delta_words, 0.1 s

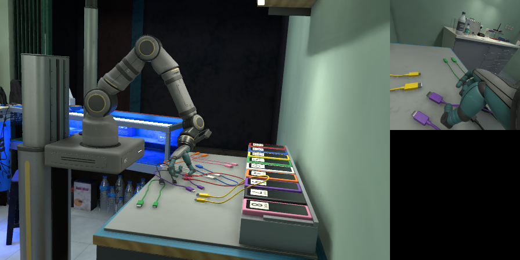R -16 356 1142, 30 87 -40, -80 0 -60, 27, tips 13 11 91, 13 65 92, 5 36 63. Base. Camera 1250, 1 17 99, 100 -6 0

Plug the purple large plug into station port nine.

R down 3 away 1 tipaway 0 close 9t501507499i500495500m500500500 B500500500
